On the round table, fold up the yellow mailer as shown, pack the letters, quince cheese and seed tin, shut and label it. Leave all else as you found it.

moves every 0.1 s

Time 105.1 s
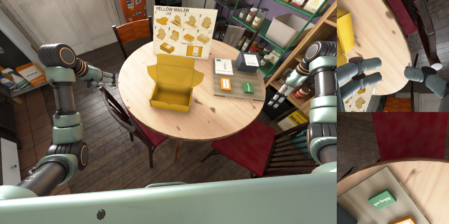C558 R639630362507599508435510424126t500398626i512602629m488602629e614592280 L429617361521590538403523500029t500524629i512477630m488478630e419614277

B512441577
B513438582
B514438583
B514439580
B513441578
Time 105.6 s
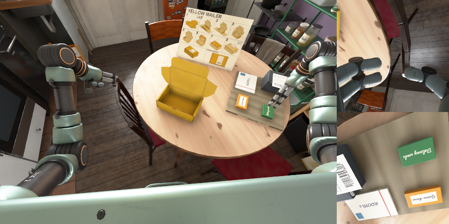C558 R639630362507600507435510424126t500398626i512602629m488602629e614592283 L429617361521590539403523501029t500524629i512477630m488478630e420614276

B511444574
B510450566
B508456557
B507465547
B505472538
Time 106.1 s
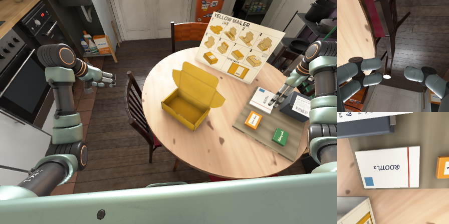C558 R638631362507600507435510424126t500398626i512602629m488602629e614592281 L429617361521590538403523500029t500524629i512477630m488478630e418614276

B503481525
B501490513
hold
hold
hold
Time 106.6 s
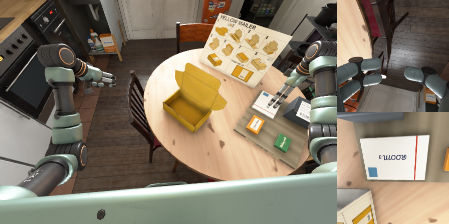C558 R639630362507599508435510424126t500398626i512602629m488602629e615592283 L429617361521590538403523500029t500524629i512477630m488478630e420614276

hold
hold
R502521500497500503500t500505504i500495503m500494503 L500499499
R503542501495500505500t500502501i500498501m500498501
R502549502494500505500t500503502i500497502m500498501
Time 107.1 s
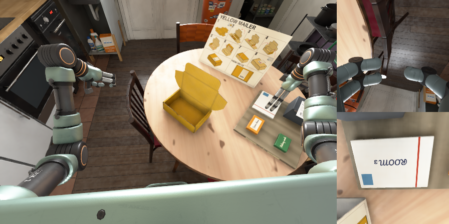C558 R640642362502600503435503424126t500401628i512598631m488598631e612593286 L429617361521590538403523500029t500524629i512477630m488478630e420614276

R502542502496500504500t500501501i500499501m500499501
R501534500498500502500t500504503i500497502m500497502
R500527498t500500501i500499500m500499500
R499515498t500502502i500497502m500498502
R499504499t500499500i500499500m500499500
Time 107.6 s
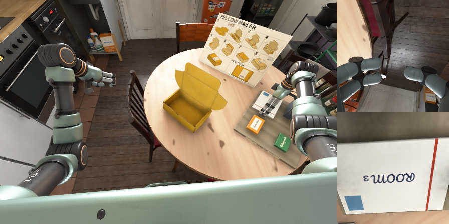C558 R640656363499600499435499424126t500403630i512595633m488597633e607593291 L429617361521590538403523500029t500524629i512477630m488478630e420614275

R499499499t500501500i500501499m500499500
Rm500500499
Rt500505504i500495503m500496502
Rt500510509i500488509m500488508
Rt500510509i500488509m500488509
Rt500512509i500488508m500488509
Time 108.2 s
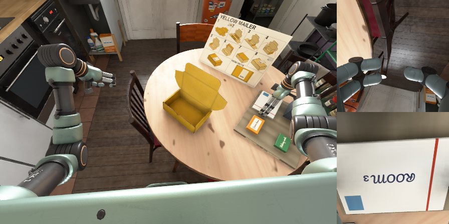C558 R640656363499600500435499424126t500409636i512589638m488588638e607593291 L429617361521590538403523500029t500524629i512477630m488478630e420614275

Rt500503501i500494503m500500499
Rt500506503i500494503m500496501
Rt500509505i500492504m500493503
Rt500512507i500489505m500491505
R499498499m500492504
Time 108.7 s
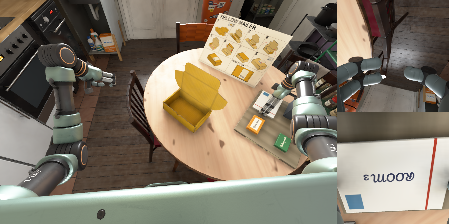C558 R640656363499600500435499424126t500411637i512587639m488587639e607593291 L429617361521590538403523500029t500524629i512477630m488478630e420614276

R499484499
R499468499
R499457498
R499455497
R498456498
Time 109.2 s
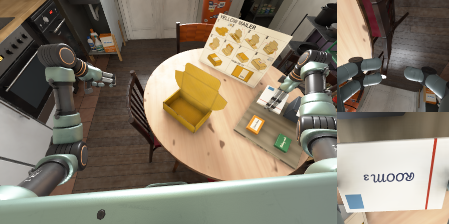C558 R640641362499600500435499424126t500411637i512586639m488586639e610591289 L429617361521590538403523500029t500524629i512477630m488478630e420614275

R499462499
R499476499
hold
hold
hold
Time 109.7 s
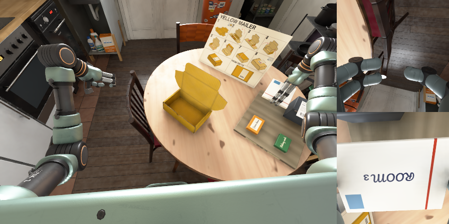C558 R640631362499600499435499424126t500411637i512586639m488586639e612588290 L429617361521590538403523500029t500524629i512477630m488478630e420614275

B499504499
B495513495
B490527489
B486540484
B483551480
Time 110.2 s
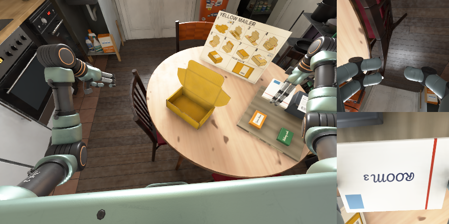C558 R639631362499600499435499424126t500411637i512586639m488586639e612588291 L428617360521590538403522500029t500524629i512477630m488478630e420614275

B481557477
R498498499500501499500 B480559476
B480558476
B482552478
B485544481
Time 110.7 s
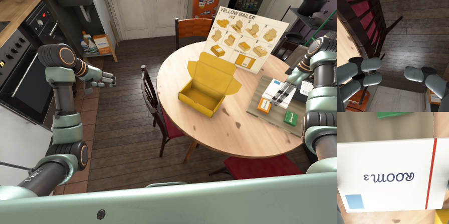C558 R640630363500600499434500425126t500411637i512586639m488586639e614588292 L429617361521590538403523500029t500524629i512477630m488478630e422614276

B489532486
B493518492
Rt500510505m500492504
hold
hold
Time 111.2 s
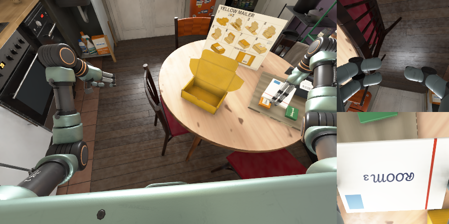C558 R640631363500600499434499425126t500411637i512586639m488586639e611588290 L429617361521590538403523501029t500524629i512477630m488478630e420614275

hold
hold
hold
hold
hold
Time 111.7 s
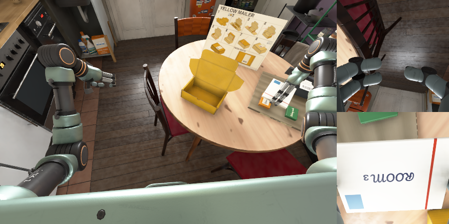C558 R640631363500600499434500425126t500411637i512586639m488586639e612588290 L429617361521590538403523500029t500524629i512477630m488478630e420614275

hold
hold
R485499493502512500500
R471499487503523500500
R463500482504530500500
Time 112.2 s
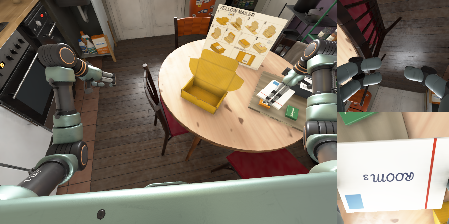C558 R635631360500600501423501436126t500411637i512586640m488586639e613592285 L429617360521590538403523500029t500524629i512477630m488478630e420614275

R461500481504532501500
R460500482504532501500
R459500483505532502500
R459501483505533501500
R460501482504533501500
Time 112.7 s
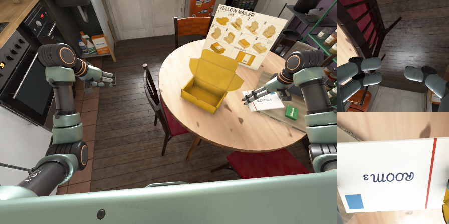C558 R613632351503599510400504494126t500411637i512586640m488586639e617599271 L429617361521590538403523500029t500524629i512477630m488478630e420614276

R460500482504532502500
R461500482504532502500
R462501483504532501500
R460501484504531502500
R457505487505522505500
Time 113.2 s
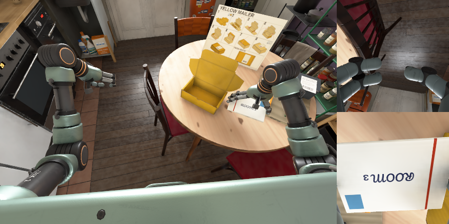C558 R592633343507599515412499547126t500411637i512586640m488586639e611609266 L429617361521590538403523500029t500524629i512477630m488478630e420614276

R454508492507511507500
R448510504511500506500
R447507517515493502500
R452501524513494496500
R459494525509498492500
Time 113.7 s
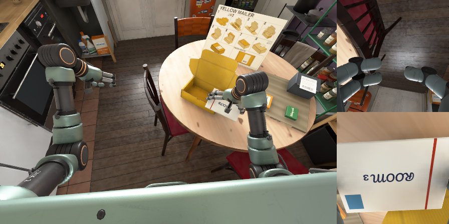C558 R567636349504594534411487545126t500411637i512586640m488586639e584624264 L429617361521590538403523500029t500524629i512477630m488478630e420614276

R461491527505501491500t500511506i500492504m500492504
R460491532498504493500
R458492539491506497500
R469496541486508502500
R484501537485510505500
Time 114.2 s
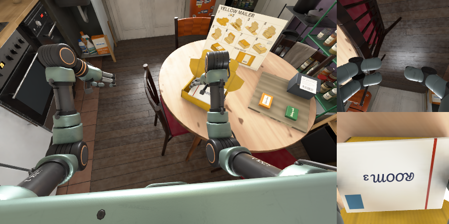C558 R549634367512597521415498553126t500411637i512586639m488586639e549618283 L429617361521590538403523500029t500524629i512477630m488478630e421614275

R496501523490508505500
hold
hold
hold
hold
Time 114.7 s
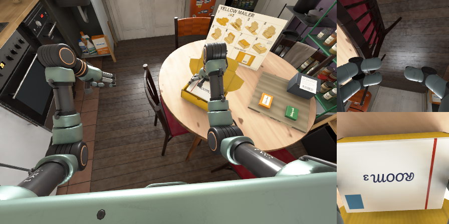C558 R548634371509598515418499558126t500411637i512586639m488586639e550612291 L429617360521590539403523500029t500524629i512477630m488478630e420614276

hold
R501500500
R502500500
hold
hold
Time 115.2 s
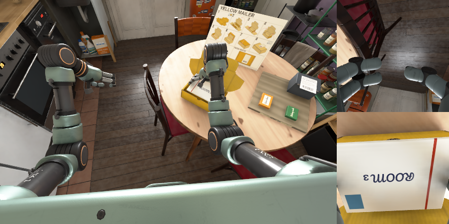C558 R548634371509598515418499558126t500411637i512586639m488586639e550612291 L429617360521590538403523500029t500524629i512477630m488478630e420614275

hold
R505509508496500502500
R509519516493500505500
R510528515492500506500
R506533507494500505500
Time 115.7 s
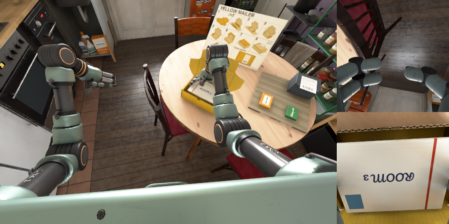C558 R551644376503600505418500558126t500411637i512586639m488586639e555608296 L429617360521590538403523500029t500524629i512477630m488478630e420614275

R502534501495500504500
R501532500496500503500
R501525500498500502500
R501518500
R500508499
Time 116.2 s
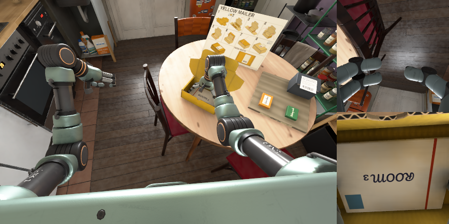C558 R551657377500600501418499558126t500411637i512586639m488586639e557607297 L429617360521590538403523500029t500524629i512477630m488478630e420614275

R500502498500500500500
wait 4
R500498499
hold
hold
hold
Rt500506503i500496502m500496502
Rt500501500i500500501m500500501
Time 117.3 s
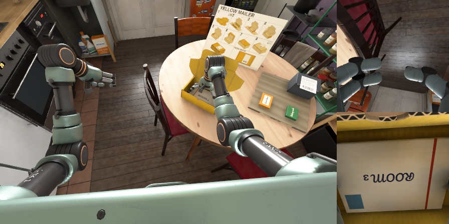C558 R551657377500600500418499558126t500411637i512586639m488586639e557608297 L429617360521590538403523500029t500524629i512477630m488478630e420614275

Rt500498499i500501499m500502499
Rt500497498i500502498m500502498
Rt500497497i500503497m500503497
R500499498m500502498
hold
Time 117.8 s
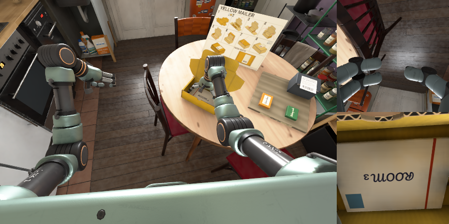C558 R551657377500600501418499558126t500408634i512590637m488590637e557608297 L429617360521590538403523500029t500524629i512477630m488478630e420614275

Rt500498499
R500498499
R500495499
R500491499t500498499i500502499
R500488499
R501489499
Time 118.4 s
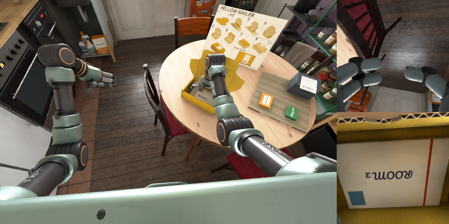C558 R551655376500600500418499558126t500407634i512590637m488590637e557607297 L429617360521590538403523500029t500524629i512477630m488478630e420614275

R501493499i500503498
Rt500498498
hold
Rt500497498i500503498
R500491499502500499500t500510507i500491506m500492506
R499476498506500498500t500513509i500487508m500488508
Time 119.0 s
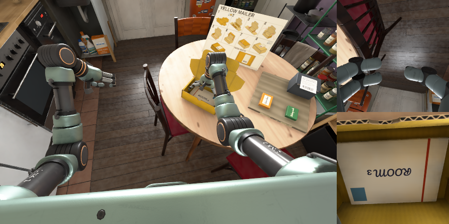C558 R551652376500600501418499558126t500408635i512589637m488588638e557608297 L429617360521590538403523500029t500524629i512477630m488478630e420614275

R498465496509500497500t500514509i500486508m500487508
R499462494509500497500t500512507i500487506m500487506
R509468487508500497500t500510504i500489503m500488503
R525478475508500498500t500509502i500490501m500490501
R539489464507501499500i500487500m500487500
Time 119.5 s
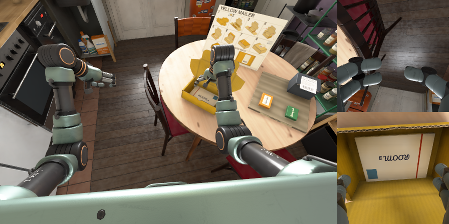C558 R555636372505598517418494557124t500428646i512568647m488568646e559614290 L429617360521590538403523500029t500524629i512477630m488478630e421614275

R548494457506501501500t500504500i500488500m500488500
R551495455504500502500t500507500i500488500m500487500
R552495457500500501500t500510500i500487500m500487500
R554496466497500499500t500510500i500488500m500488500
R560497475496500497500t500509499i500494500m500494500
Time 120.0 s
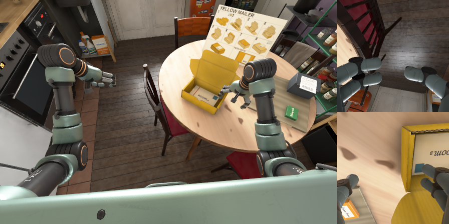C558 R581634351504597522419491557092t500440646i512549646m488549646e594617272 L429617361521590538403523501029t500524629i512477630m488478630e420614276

R563498489496499498500t500509499i500496500m500496500
R566499502495499499500t500509500
R563499515495499499500t500502500
R561500525495498499500t500502501i500496500m500496500
R556501529496498500500t500502500i500499500m500499500
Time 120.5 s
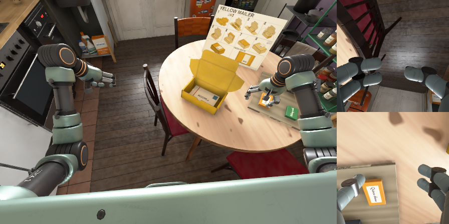C558 R614634355506599514417498556079t500449646i512545646m488545646e615601271 L429617361521590538403523500029t500524629i512477630m488478630e420614276

R556501530497498500500i500499500m500499500
R552500528498499499500t500503500i500501500m500501500
R543500524498499499500t500503500
R530500517498499499500t500503500
R513500508
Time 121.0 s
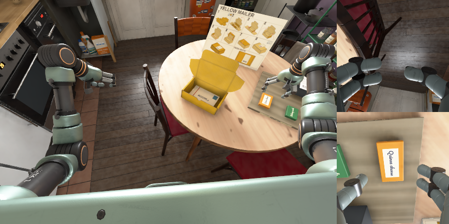C558 R638635368505600508416499555074t500453646i512544646m488544646e610591288 L429617361521590538403523500029t500524629i512477630m488478630e420614275

R502499502
hold
hold
hold
hold
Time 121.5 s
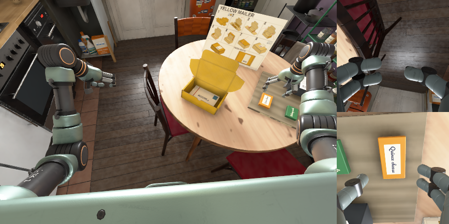C558 R639635368506599508416500554074t500454646i512544646m488544646e610591289 L429617361521590538403523500029t500524629i512477630m488478630e420614275

R498499500
hold
R498498499
hold
hold
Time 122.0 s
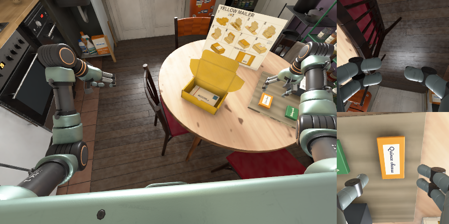C558 R639635369506599508416500554074t500454646i512544646m488544646e609591289 L429617361521590538403523500029t500524629i512477630m488478630e420614275

R500513500496500502500
R501528502493500505500
R499532502494500505500
R499525500497500502500
R499521498
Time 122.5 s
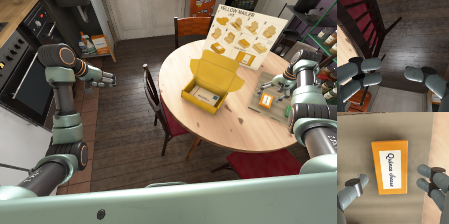C558 R639648369500600500416500554074t500454646i512544646m488544646e604587296 L429617360521590538403523500029t500524629i512477630m488478630e420614275

R499518498500500500500
R499512498
hold
hold
hold
hold
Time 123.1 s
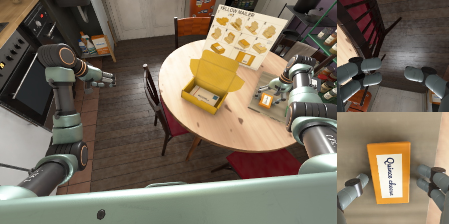C558 R639653369500600500416500554074t500454646i512544646m488544646e603587298 L429617360521590538403523500029t500524629i512477630m488478630e420614275

hold
hold
R500498498
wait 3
Rt500507500i500492500m500492500
Rt500512500i500488500m500488500
Rt500512500i500488500m500488500
Rt500512500i500488500m500488500
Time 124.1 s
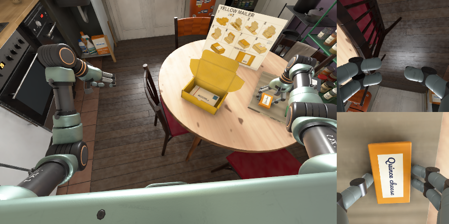C558 R639653369500600500416500554055t500463646i512535646m488535646e603587298 L429617361521590538403523500029t500524629i512477630m488478630e420614275

Rt500501500i500501500m500500501
Rt500503499i500499500m500498500
R499490498t500505498i500498499
R499472499t500507499i500495499m500495499
R497458497
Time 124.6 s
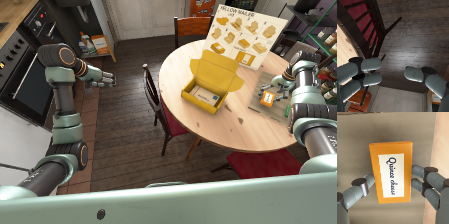C558 R639646369500600500416500554053t500465645i512534647m488534647e604587297 L429617360521590538403523500029t500524629i512477630m488478630e420614275

R489453493
R480463487501500499500
R471478483503501498500m500495499
R465492479503501498500
R461497477503501499500
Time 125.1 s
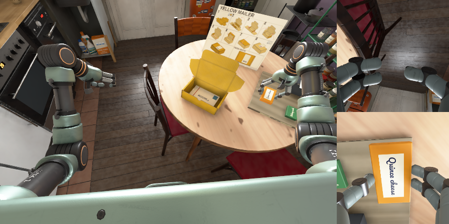C558 R626633362504600504417501555052t500465646i512534646m488534647e610595285 L429617361521590538403523500029t500524629i512477630m488478630e420614275

R453498473503501498500
R448498470504502498500
R443499467504502498500
R441499466505501498500
R445499471506501500500
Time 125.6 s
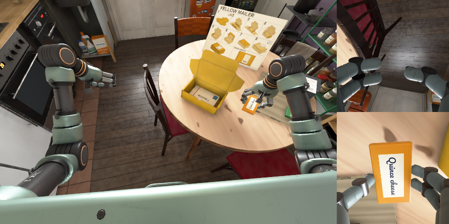C558 R599633346508599512418500557052t500465646i512534646m488534647e611606269 L429617361521590538403523500029t500524629i512477630m488478630e420614276

R451498480508500503500
R450496501512497505500
R447493521517495506500
R447490533516497504500
R447490536513500502500
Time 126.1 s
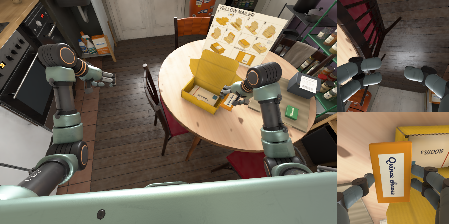C558 R573630353501594535416481551052t500465646i512534646m488534647e594619268 L429617361521590538403523500029t500524629i512477630m488478630e420614276

R452495536504503499500
R455501536495505498500
R458507533488505496500
R460511528483503495500
R468510519483500495500
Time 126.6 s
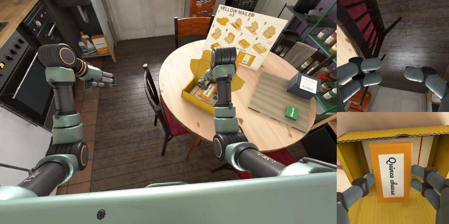C558 R551633369508598519419496558052t500465646i512534646m488534647e555616287 L429617361521590538403523500029t500524629i512477630m488478630e420614275

R483504509490499497500
hold
hold
hold
hold
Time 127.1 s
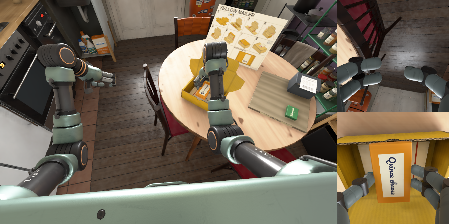C558 R548634371510599514418500558052t500465646i512534646m488534647e550612292 L429617360521590538403523500029t500524629i512477630m488478630e420614275

hold
R501500500
R501500500
hold
hold
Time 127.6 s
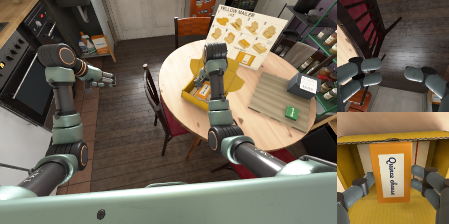C558 R549634371510599514418500558052t500465646i512534646m488534647e550612292 L429617360521590538403523500029t500524629i512477630m488478630e420614275

R505506507497501502500
R509515514494501504500
R510523512493500505500
R506527507493500506500
R503526502495500505500
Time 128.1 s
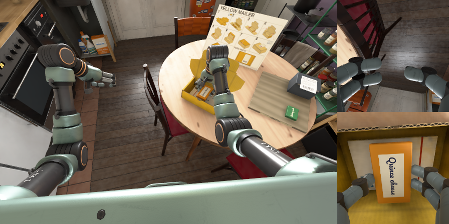C558 R551645376502600503419500559052t500465646i512534646m488534647e556608297 L429617360521590538403523500029t500524629i512477630m488478630e420614275

R502523500496500504500
R501518499
R500512500
R500507499500500500500
hold
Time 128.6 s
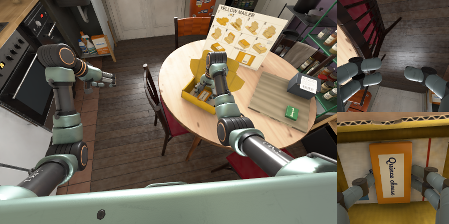C558 R552653376500600500419500558052t500465646i512534646m488534647e558607297 L429617360521590538403523500029t500524629i512477630m488478630e420614275

hold
Rt500504499i500497500m500496499
R500499499t500501500i500499500m500499500
Rt500499500i500501500m500501500
Rt500498500i500502500m500502500
Rt500497500i500504500m500503500
Rt500496500i500505500m500505500
Rt500494500i500507500m500507500
Rt500495500
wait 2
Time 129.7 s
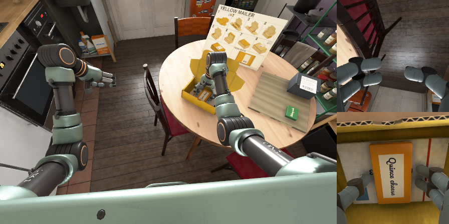C558 R552653376500600500419500558069t500457646i512542647m488542647e558607297 L429617360521590538403523500029t500524629i512477630m488478630e420614275

R500496499501500500500
R499480498505500498500
R500463495510500496500
R508458487512500495500
R520464477511500495500
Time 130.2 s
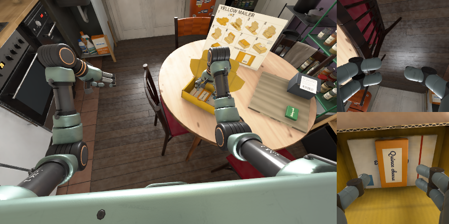C558 R553641374504599512419497558069t500456646i512543646m488542647e557611293 L429617360521590538403523500029t500524629i512477630m488478630e420614275

R534479466509500496500
R544490459508500498500
R549496456506500501500
R550496457502500503500
R551496462498500502500
